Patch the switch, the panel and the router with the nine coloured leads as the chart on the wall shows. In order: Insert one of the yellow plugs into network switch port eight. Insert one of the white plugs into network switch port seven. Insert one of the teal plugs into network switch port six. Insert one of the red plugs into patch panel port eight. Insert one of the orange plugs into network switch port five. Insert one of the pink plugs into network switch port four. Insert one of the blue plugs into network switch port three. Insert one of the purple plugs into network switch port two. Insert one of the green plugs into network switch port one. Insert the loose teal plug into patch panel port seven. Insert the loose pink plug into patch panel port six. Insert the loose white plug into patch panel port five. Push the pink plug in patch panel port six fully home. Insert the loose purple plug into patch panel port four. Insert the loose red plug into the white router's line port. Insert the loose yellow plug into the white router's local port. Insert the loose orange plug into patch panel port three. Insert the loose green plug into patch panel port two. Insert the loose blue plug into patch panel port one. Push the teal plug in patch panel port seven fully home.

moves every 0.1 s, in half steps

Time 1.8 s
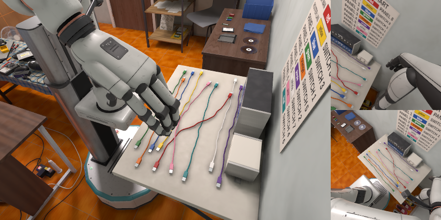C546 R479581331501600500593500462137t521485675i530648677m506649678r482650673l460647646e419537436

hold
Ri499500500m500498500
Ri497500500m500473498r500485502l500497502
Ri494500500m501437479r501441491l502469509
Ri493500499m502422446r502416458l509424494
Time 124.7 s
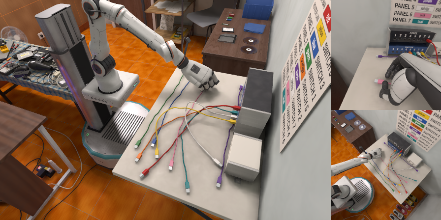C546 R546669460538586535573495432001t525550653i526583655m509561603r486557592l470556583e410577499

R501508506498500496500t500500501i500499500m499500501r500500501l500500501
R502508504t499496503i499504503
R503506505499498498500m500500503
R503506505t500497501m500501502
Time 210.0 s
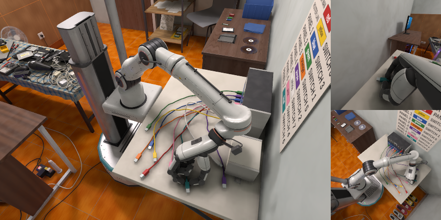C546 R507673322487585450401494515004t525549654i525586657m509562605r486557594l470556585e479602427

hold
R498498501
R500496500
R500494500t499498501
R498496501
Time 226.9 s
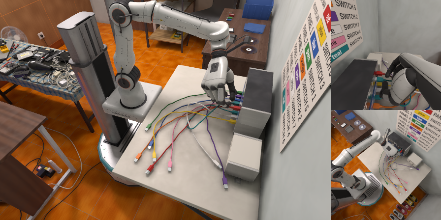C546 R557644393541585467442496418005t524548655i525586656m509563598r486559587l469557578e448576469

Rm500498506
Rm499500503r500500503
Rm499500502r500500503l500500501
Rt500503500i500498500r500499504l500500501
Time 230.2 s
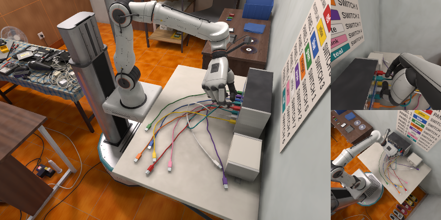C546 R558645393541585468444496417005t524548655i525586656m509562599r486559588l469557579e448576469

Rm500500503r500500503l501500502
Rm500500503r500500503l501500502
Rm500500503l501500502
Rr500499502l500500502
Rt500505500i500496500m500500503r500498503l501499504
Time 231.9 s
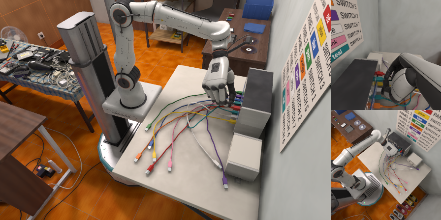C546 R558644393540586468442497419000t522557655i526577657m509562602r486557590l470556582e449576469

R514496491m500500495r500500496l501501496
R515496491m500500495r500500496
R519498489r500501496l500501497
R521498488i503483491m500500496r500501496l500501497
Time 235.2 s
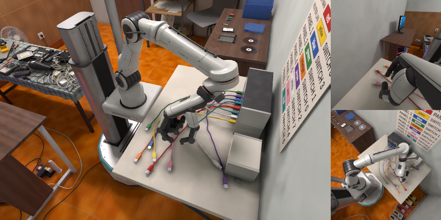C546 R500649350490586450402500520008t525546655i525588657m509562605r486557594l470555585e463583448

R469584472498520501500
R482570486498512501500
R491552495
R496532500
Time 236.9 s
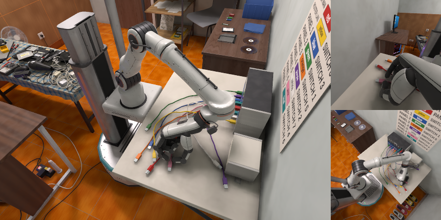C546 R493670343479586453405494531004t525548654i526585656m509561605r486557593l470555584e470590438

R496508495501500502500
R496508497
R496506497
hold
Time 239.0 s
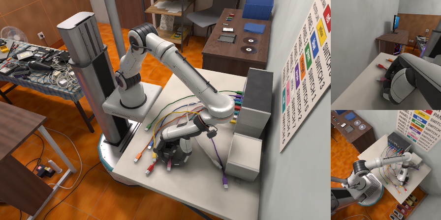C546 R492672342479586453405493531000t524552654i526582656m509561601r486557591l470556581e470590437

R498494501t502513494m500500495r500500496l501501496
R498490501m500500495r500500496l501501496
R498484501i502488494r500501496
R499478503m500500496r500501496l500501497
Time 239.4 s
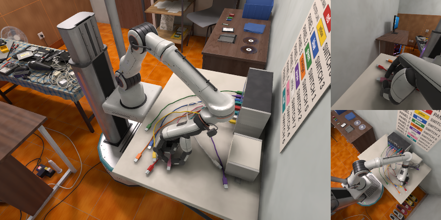C546 R492670342479586453405493531000t524552654i526582656m509561596r486557586l471557577e470590437

R499472503m500500496r499501496l500501497
R498470501
R498470501m500501496r499501497l500501497
R498478501
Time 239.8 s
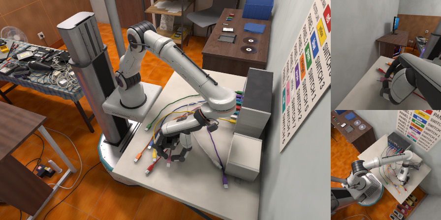C546 R492664342479586453405493531000t524552654i526582656m509562591r486558582l469558574e469589438

hold
Rm500502498r500502498l500501499
hold
hold
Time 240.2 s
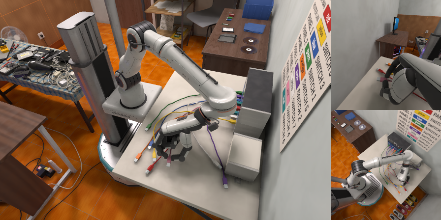C546 R492664342479586453405493531000t524552654i526582656m509564589r486560580l469560572e469589438

R505484515500492500500
R509468529500482500500
R513454542497474499500
R516452548500472500500
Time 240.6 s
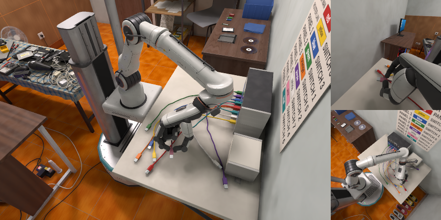C546 R495657349486585450402494516000t524552654i526582656m509564589r486560580l469560572e464584446

R521450554500468500500
R523450558500466500500
R523452562500466500500
R525456563502466499500
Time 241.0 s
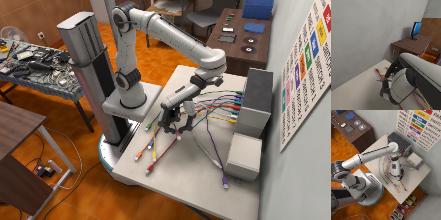C546 R501646361500585448401493490000t524552654i526582656m509564589r486560580l469560572e453578460

R526462565502466499500
R527466567500466500500
R531472570500466500500
R534478572502464499500
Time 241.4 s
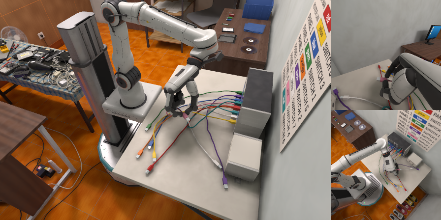C546 R508640377513585449407493464000t524552654i526582656m509564589r486560580l469560572e440575470

R536486576502464499500
R538492581501464497500
R543498582502466499500
R547502577502466499500
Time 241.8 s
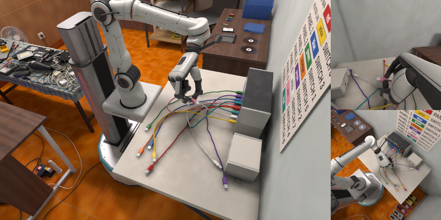C546 R518638395526585454420493441000t524552654i526582656m509564589r486560580l469560572e428575475

R559504569502464499500
R568506561504464498500
R581510537504470498500
R593512514503474496500
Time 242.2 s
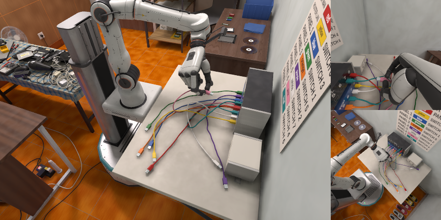C546 R535640406536585462436493423000t524552654i526582656m509564589r486560580l469560572e427575474

R594514493504480498500
R588512481501486497500
R576510478501490497500
R560506478
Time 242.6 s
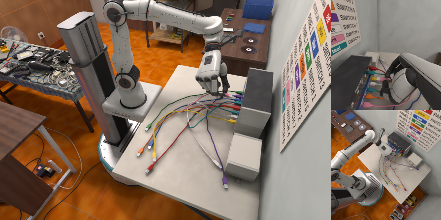C546 R553643403539586467444494417000t524552654i526582656m509564589r486560580l469560572e441575472

R544504481
R531504486
R514500491
R502498495
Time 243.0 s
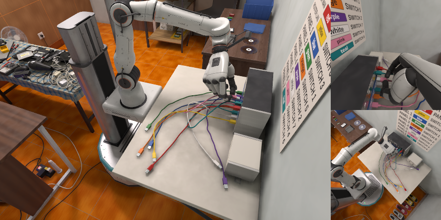C546 R559643401540586467444494417000t524552654i526582656m509564589r486560580l469560572e448576470

hold
hold
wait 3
R499500498500498500500
hold
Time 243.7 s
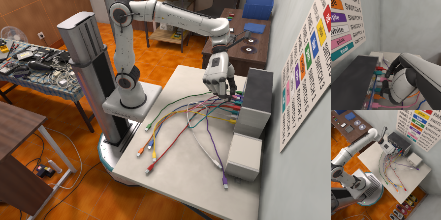C546 R559643401541585467445494417000t524552654i526582656m509564589r486560580l469560572e448576470

R497498499
hold
hold
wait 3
R502498499501502502500
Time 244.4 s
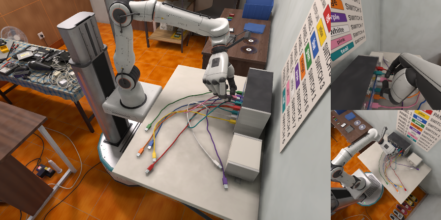C546 R559643401541585467445494417000t524552654i526582656m509564589r486560580l469560572e448576470

R506498499501504502500
R508500498
R505500497
hold
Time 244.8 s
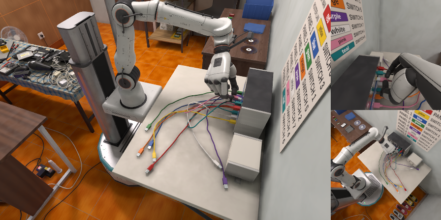C546 R561643400539586467443494418000t524552654i526582656m509564589r486560580l469560572e451576470

hold
R497498499
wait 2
R499498498
R501498497501500502500
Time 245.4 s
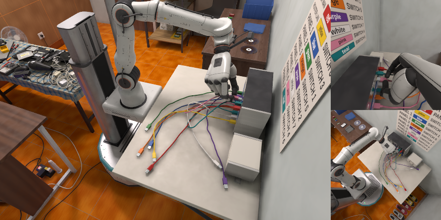C546 R561643400539586467444494418000t524552654i526582656m509564589r486560580l469560572e451576470

R502498499
R502498499
R504498498
hold
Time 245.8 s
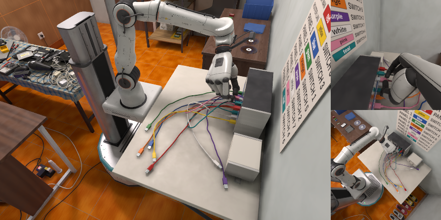C546 R562643400539586467444494418000t524552654i526582656m509564589r486560580l469560572e452576469

R503500496
R503498496
R505498497499500498500
R505500497
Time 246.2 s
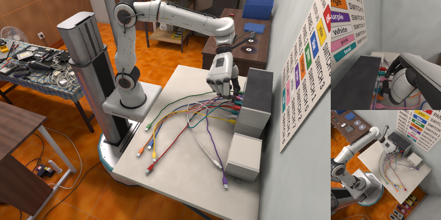C546 R563643399539586467443494418000t524552654i526582656m509564589r486560580l469560572e453577469

R505500497
R507500497
hold
hold
hold
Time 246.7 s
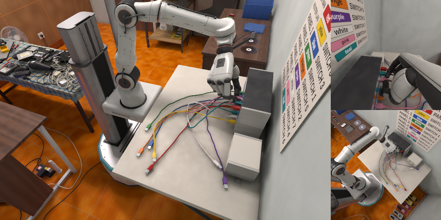C546 R563643399539586467443494418000t524552654i526582656m509564589r486560580l469560572e453577469

R499498498t501506497i501494497
R497498499t501500500i500499500
R494500501t500499500i500501500
R490502502t500498500i500502500
R486502502i500502500
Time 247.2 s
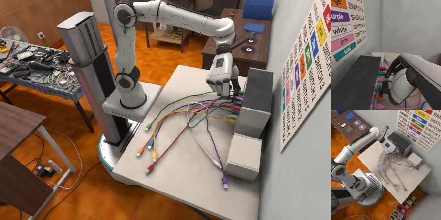C546 R562644399539586467444494418003t524550654i526583656m509564589r486560580l469560572e452577469

R486502502
R486502502t500499500m500499504r500499502l500499502
R487502501i499502500m500498509r500496505l501497507
R492500502t500499500m500498512r500498508l500498505
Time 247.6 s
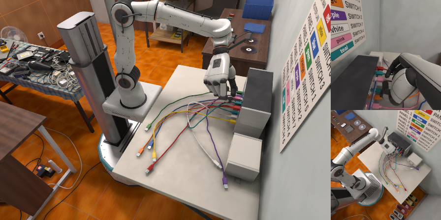C546 R560644400539586467444494418003t524549654i526584656m509563593r486558582l469558575e450576470

R496500500i499503501m500499510r500499506l501498507
Rm499500507r500500504l501499506
Rr500500503
Rt501503501i500499501m500501503r500500506l501499504
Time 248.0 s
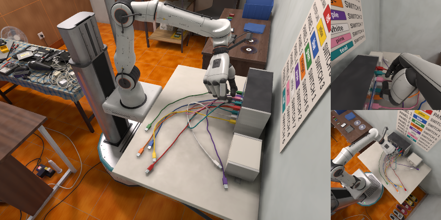C546 R560644400539586467444494418004t524549654i525586656m509561603r486557590l470556583e450576470

R497502499t501505501i501496501
R497504499i500495500
Rt500504500i500495500
R500500500t500499500i501495500
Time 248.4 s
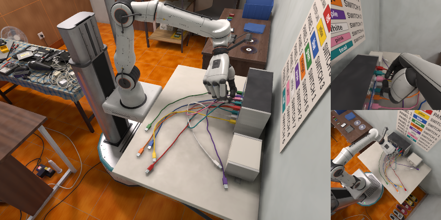C546 R559645400539586467443494418000t525553655i526581657m509562605r486557594l470555585e450576470

R504498498i501495500
R507496497t500498499i501494499
R509496496t500501499i500499499
R509496496t501508496i501494496m500500498r500500498l500501498
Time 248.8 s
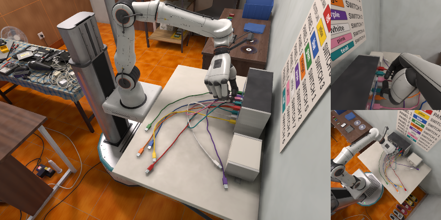C546 R561644399539586467443494418000t524551655i526579657m509562605r486557594l470555585e451576470

R511496495t502514494i502488493m500499495r500500496l501500496
R513498494t503518492i503483491r500500496l501501496
R514500493m500500495r500500496l501501496
R516500492499498498500i504483490m500500495r500500496l501501496
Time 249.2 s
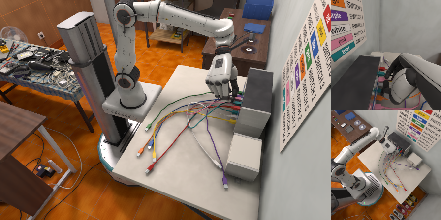C546 R562644399539586467443494418000t522553654i526580658m509562599r486557589l470557580e453577469

R516500492r500500496
Rm500500496r500501496l500501497
Ri495484491m500500496r500501496l500501497
hold
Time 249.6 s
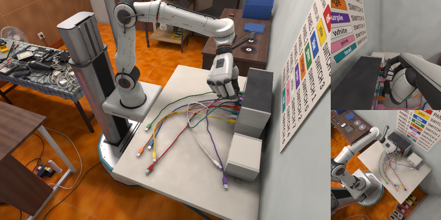C546 R564643398540585467444495418000t519553655i532579657m509562594r486558584l470558576e453577469

Rm500500496r499501496l500501497
hold
Ri501482489m500501497r499502498l500501497
Rt506515493i501484491r500501499
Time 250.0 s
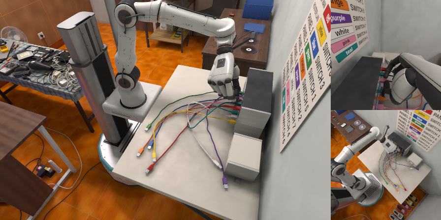C546 R564643398540585467444494417000t521553655i533579657m509562590r486559581l469559573e453577469

R497508499t502506497i499493496m500501500l501500500
R494506501t497500500i495501500m500499501r500499501l500499502
R486510502t499499500i499502500
R483510506t499499500i500503501m500499501l500500501
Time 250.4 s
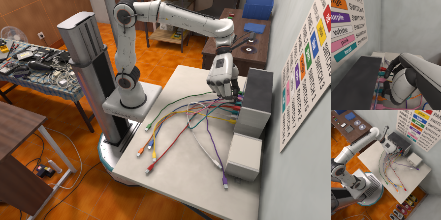C546 R562644399540585467444494417000t519551655i528580657m510562591r486558582l469558574e452577469

R483510506501500502500t499498500i499504501
R485506505t500495500i500506501m500500501
R488504503t503497500i499507500m500500507r500498504l500500503
Rt504498500i497506500m500500509r500499509l501498507
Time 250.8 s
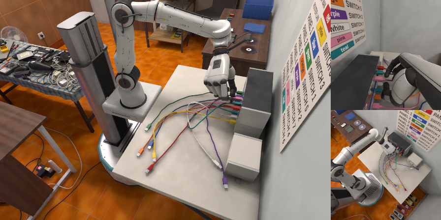C546 R560645400539586467444494417005t520547655i528585657m510561595r486557584l469558576e450576470

Rt504500500i496504500m499500509
Rt503501500m499500507r500500505l500500504
Rt502504500i498500500m499500506r500500505l501499505
Rt501506499i500496500l501499504
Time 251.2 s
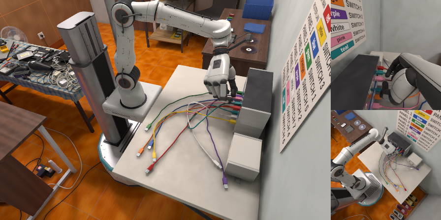C546 R560645400539586467444494417003t524549655i525587656m509561604r486557592l469556583e450576470

hold
Ri501495500m500501501
Rt501502500i501495500
Rt501502500i501495500
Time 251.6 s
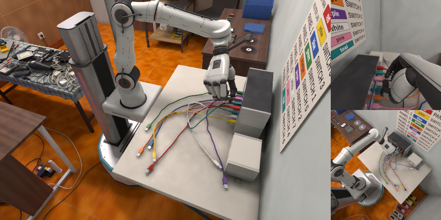C546 R560645400539586467444494417000t524553654i526582657m509562605r486557594l470556585e450576470

Rt500503500i500495500
Rt500503500i500495500
Rt500499500i500495500
Ri501494499
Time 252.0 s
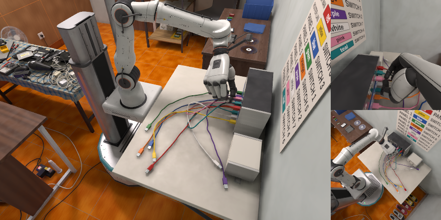C546 R560645400539586467444494417000t524554655i526578658m509562605r486557594l470556585e450576470

Ri501494499
Ri501494499
Rt501505498i501495497m500500499r500501499l500500499
Rt501512495i502490493m500500496r500500496l500500496
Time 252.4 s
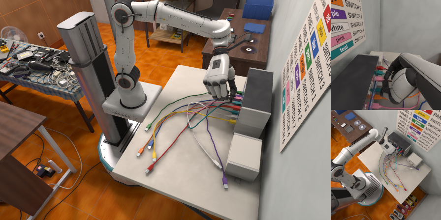C546 R560645400539586467444494417000t525553655i527575657m509562605r486557594l470556584e450576470

Rt502518492i503485490m500500495l501500496
R501498497502500499500m500500495r500500496l501501496
R505494496t502516492m500500495r500500496l501501496
R508492494i503484491m500500496r500500496
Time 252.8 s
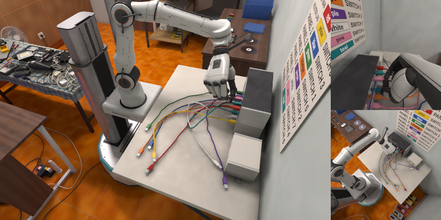C546 R560645400539586468444495417000t524555654i526575657m509562598r486557588l470557579e450576470

R510492493m500500496r500501496l501501497
R512492492499500498500t503516492m500500496r500501496l500501497
R514494493i502484490m500500496r500501496l500501497
R516496492m500500496r499501496l500501497
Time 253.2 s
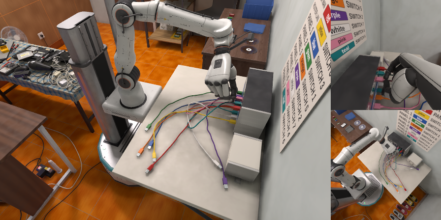C546 R561644399540586468444495417000t521556655i528575657m509562594r486558584l470558576e451576470

R518496491m500501496l500501497
R522496490r499502498
hold
Rt506516492i502484491m500501499r500502498
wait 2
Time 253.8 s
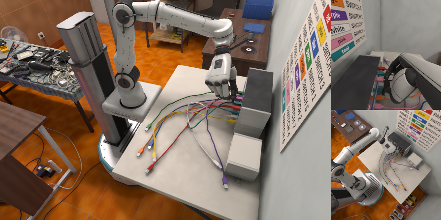C546 R561644399540586468443495418000t520556654i527575656m509564589r486560580l469559572e452577469

R516496492r500501499
R511496495t506511494i502490494m500500503r500500502l501500502
R507496497t505500498i500502498m500496506r500498508l501498507
R504494500t504491501i498511500m500499510r500498507l501498506
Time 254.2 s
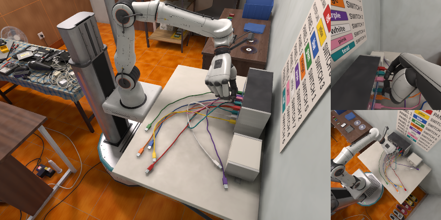C546 R562644399540586468444495417000t521555654i527577655m509561594r486559585l470557577e451576470

R502488504t504489502i498513501m500500509r500498510l501497509
R494480507t503489502i498512502m500500508r500499507
R486468509i499504501m500500507r500499506l500499505
R481454511t500499499m500500503
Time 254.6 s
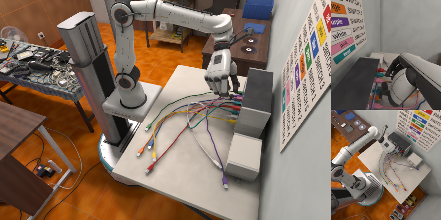C546 R560639401540586467444495417010t525544655i525589657m509561604r486557593l470555584e449576470

R472436511m500501502
R460428508500502500500
R436438482503506501500t500501500
R418460452503510501500
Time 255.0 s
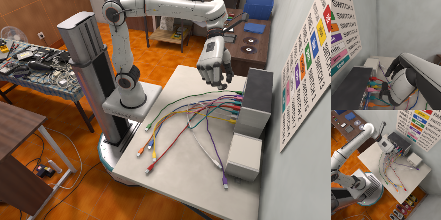C546 R549625399539586467442496419009t525545655i525588657m509562605r486557594l470555584e441575472

R411482429503512501500
R418500419503514501500
R433516410504516503500
R450532404504516503500
